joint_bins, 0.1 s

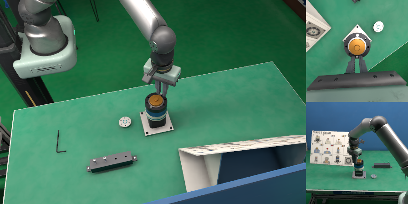R joints 30 39 -23 89 18 55 70, 441 -410 145, 0 0 -100, -78 63 0, 12. Torso joints 522. Camera 291 -962 827, 13 60 -79, 97 -23 -2

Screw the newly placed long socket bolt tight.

133 126 136 129 122 127 97 28 128
